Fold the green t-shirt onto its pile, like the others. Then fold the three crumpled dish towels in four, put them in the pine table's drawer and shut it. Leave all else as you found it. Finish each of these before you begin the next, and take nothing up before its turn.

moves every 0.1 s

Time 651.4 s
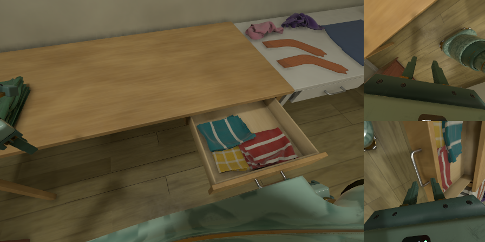C556 R596655280486578561483437576033e633547264 L392604297500600500586500449039e364544230 E485556

R494519494502496501500
R494518496501498500500
R496511498501499500500
R498504499
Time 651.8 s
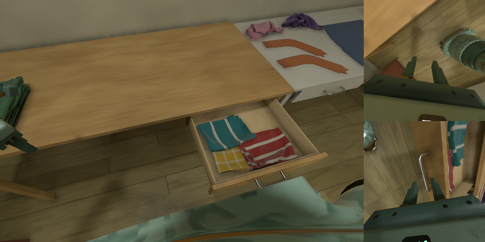C556 R594661278484576563481435574033e632555263 L392604297500600500586500449039e364544230 E485556

hold
hold
R499502502
R499506505
R498510508
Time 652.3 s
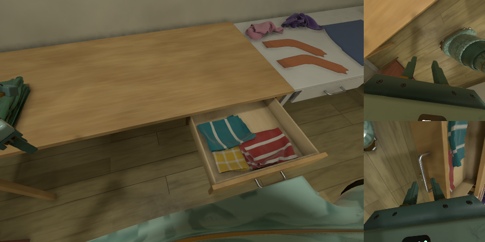C556 R593662279484576563481435574033e632557263 L392604297500600500586500449039e364544230 E485556

R498513510500500500496
R497514512
R497513512
R498511509
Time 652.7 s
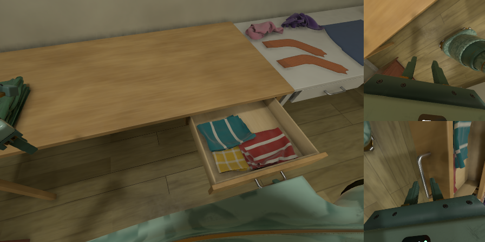C556 R592668284483576563481435574029e630561263 L392604297500600500586500449039e364544230 E485556

R498507506
R499503503
hold
hold
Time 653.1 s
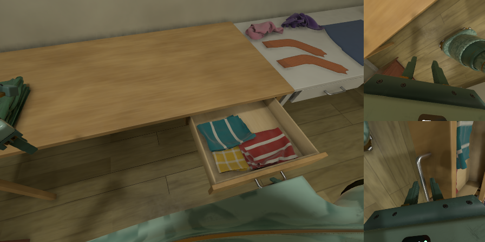C556 R591670286484576563481435574029e629563263 L392604297500600500586500449039e364544230 E485556

R500500499500500500471
hold
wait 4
R500500501
R500500502
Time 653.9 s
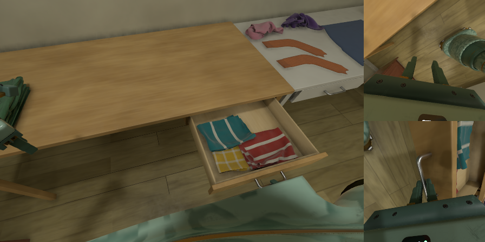C556 R592670286484576562480435574012e629563263 L392604297500600500586500449039e364544230 E485556

R499500504
R499500506
R498500509
R497499511
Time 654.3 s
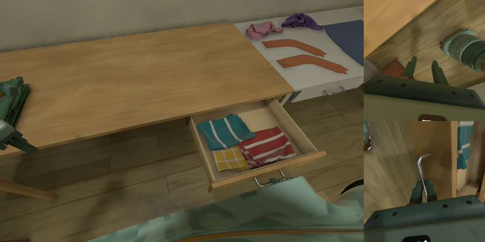C556 R591670288484577562480436574012e629563264 L392604297500600500586500449039e364544230 E485556

R497499513
R497499514
R496499515
R496500516
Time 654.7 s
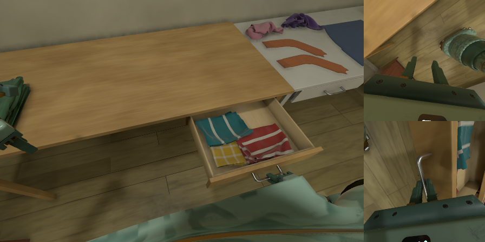C556 R590670293484577562480436574012e629563265 L392604297500600500586500449039e364544230 E485556

R496500518
R496500519
R495499520
R495499521
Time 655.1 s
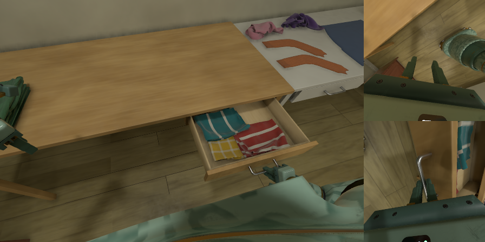C556 R588670300484577562480436574012e629563266 L392604297500600500586500449039e364544230 E485556

R495499522
R495499523
R495499523
R495499524e496503509
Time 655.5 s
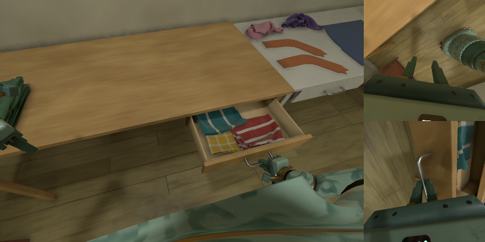C556 R585670309483577562480436574012e628564268 L392604297500600500586500449039e364544230 E485556

R495499524
R494499525501501500500
R494499525
R494499526
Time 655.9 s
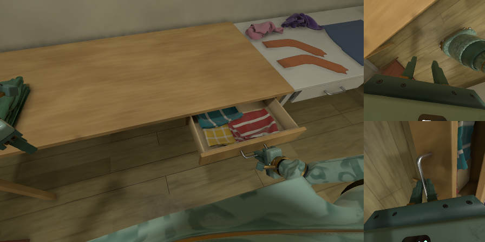C556 R583670319484577562480436574012e626565272 L392604297500600500586500449039e364544230 E485556

R495499526
R495499525
R495499525
R495499525
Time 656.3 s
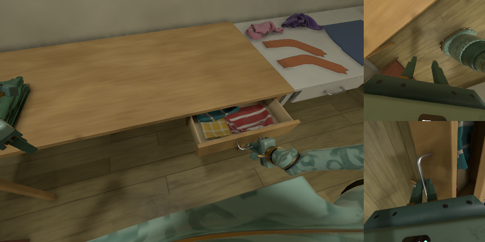C556 R580670329484577562480436574012e624567275 L392604297500600500586500449039e364544230 E485556

R495499525
R495499525
R495499525
R495499524
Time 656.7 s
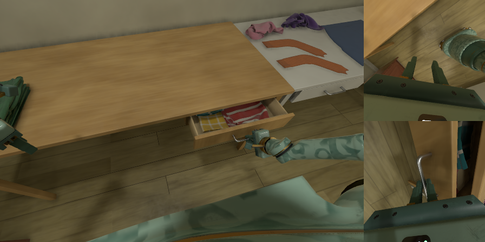C556 R577670339483577562480436574012e621569279 L392604297500600500586500449039e364544230 E485556

R496499524
R496499523
R496499522
R496499522
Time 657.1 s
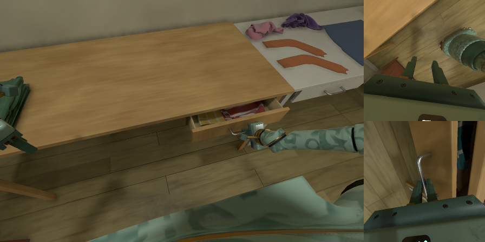C556 R575670348483577561480436574012e618571283 L392604297500600500586500449039e364544230 E485556

R497499521
R497499520e491501512
R497499519
R497499519
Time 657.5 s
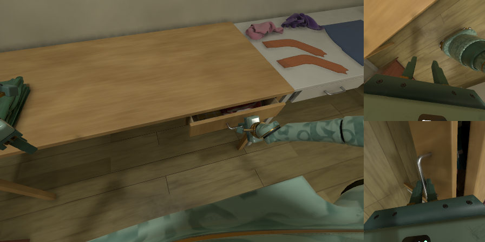C556 R573670356483577561480436574012e614571288 L392604297500600500586500449039e364544230 E485556

R498499517
R498499516
R499499515
R499499513
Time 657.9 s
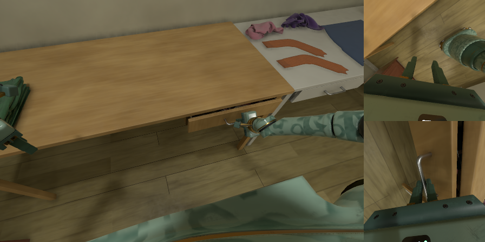C556 R571670362483577561480436574012e611572292 L392604297500600500586500449039e364544230 E485556

R499499512
R500499511
R500499509
R501499507
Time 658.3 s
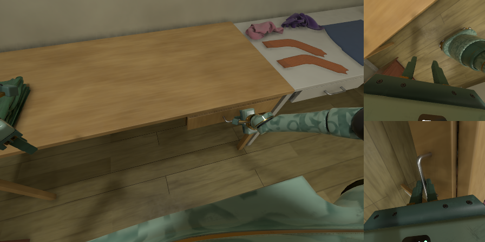C556 R570670365483577562480436574012e608572294 L392604297500600500586500449039e364544230 E485556

R501499505
R502499504
R502499503
hold
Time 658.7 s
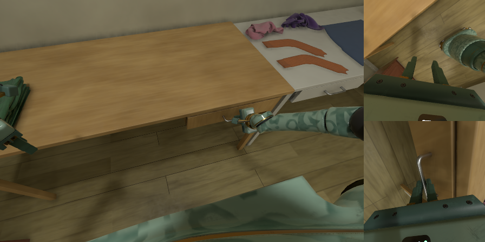C556 R570670366483577562480436574012e607573295 L392604297500600500586500449039e364544230 E485556

hold
R502499502
R501499503
R501499505
R500499505
R500499505
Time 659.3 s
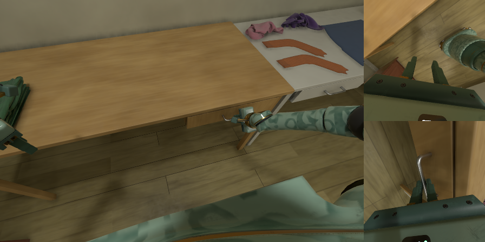C556 R570670367483577562480436574012e607573295 L392604297500600500586500449039e364544230 E485556

R500499505
R500499504
R500499505
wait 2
R500499503
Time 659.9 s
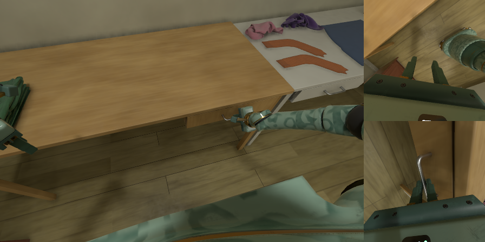C556 R569670368483577562480436574012e606573296 L392604297500600500586500449039e364544230 E485556

R500499501501501500516
hold
R500500500
hold
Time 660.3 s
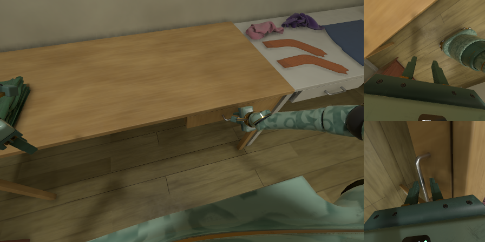C556 R569670368484577562480436574028e606573295 L392604297500600500586500449039e364544230 E485556

hold
hold
hold
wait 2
R502494495
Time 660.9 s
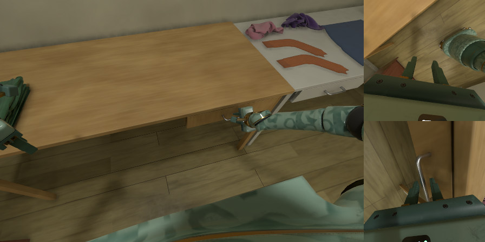C556 R569670368484576562480436574028e606573295 L392604297500600500586500449039e364544230 E485556

R503489491500500500503
R503486489
R503485488
R503484487
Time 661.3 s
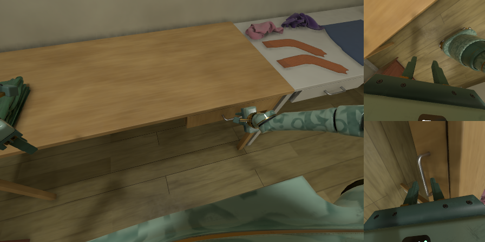C556 R571665364484577562480436574031e612569293 L392604297500600500586500449039e364544230 E485556

R504483487500500500504
R504482485500501500500
R505481484499502500503
R506480482497503500500
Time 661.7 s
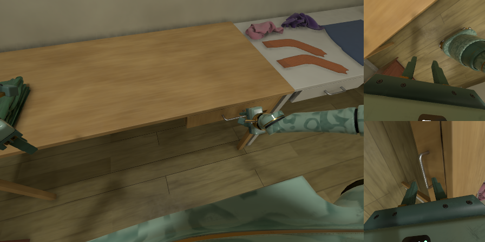C556 R573657357485577562481436575038e618563289 L392604297500600500586500449039e364544230 E485556

R507479481496504500503
R509478479495506499500
R510477478494507499505
R510476477493508499500
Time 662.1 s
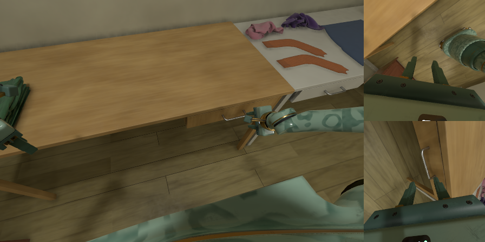C556 R576648348491581557487442580046e624554284 L392604297500600500586500449039e364544230 E485556

R511475476493510499504
R512474474492511499500
R512475474492510500500
R507484484495506500500
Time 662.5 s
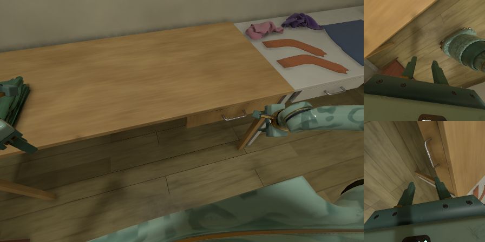C556 R581637337499587549499451587050e629546277 L392604297500600500586500449039e364544230 E485556

R503495494
R501500500499501500500
hold
hold
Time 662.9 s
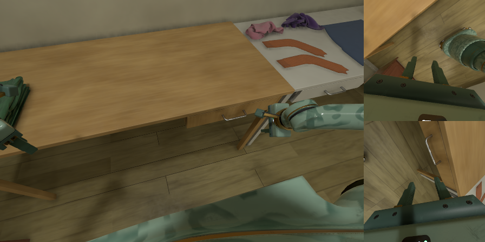C556 R582636336500588547501453588050e630545276 L392604297500600500586500449039e364544230 E485556

hold
hold
hold
hold
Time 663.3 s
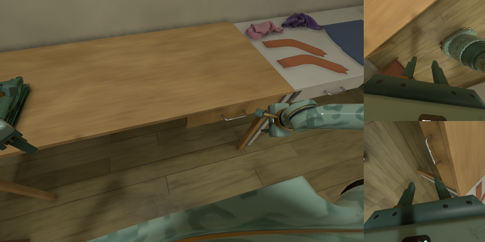C556 R582636336500588547501453588050e630545276 L392604297500600500586500449039e364544230 E485556

hold
hold
hold
hold
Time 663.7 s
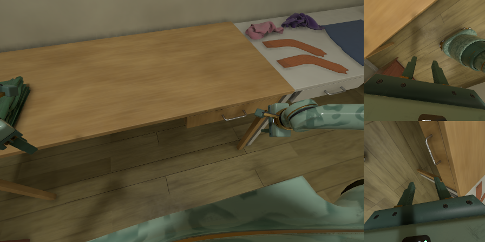C556 R582636336500588547501453588050e630545276 L392604297500600500586500449039e364544230 E485556

done
